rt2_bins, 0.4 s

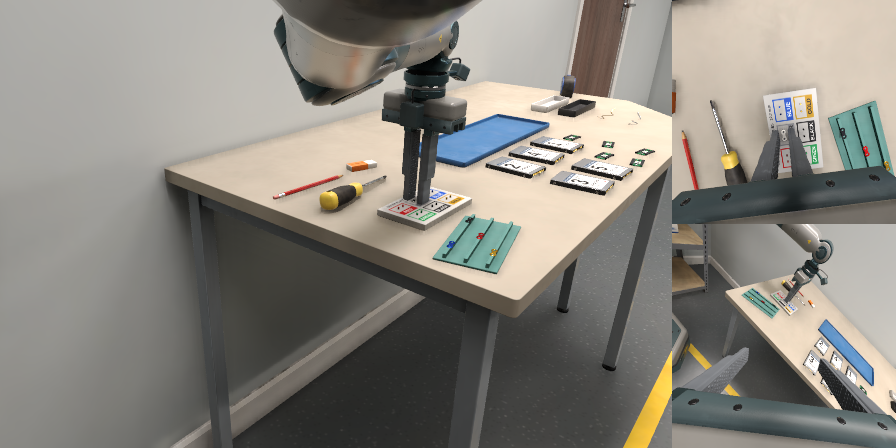R 632 -318 210, 40 66 -64, 90 -16 40, 128. L 788 114 24, 0 0 -100, -66 -75 0, 16. Camera -95 273 364, 91 -2 -41, -2 -100 1

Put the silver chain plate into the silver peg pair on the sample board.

0 128 128 128 128 128 128 0 125 129 146 126 119 128 223
